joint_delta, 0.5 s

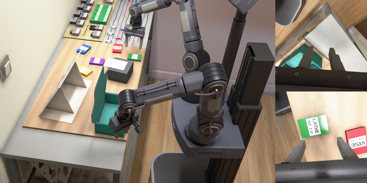R joints 48 21 7 91 -12 59 -111, 371 -499 76, 3 14 -99, 96 -26 0, 72. L joints -1 12 -10 97 -7 65 -62, 441 283 184, 9 -18 -98, 83 56 -3, 36. Torso joints 471. Base. Camera 463 1306 1330, -6 -74 -67, -100 3 6

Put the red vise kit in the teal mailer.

R500496500507501493505500 L502500499500501500497500 B509388589
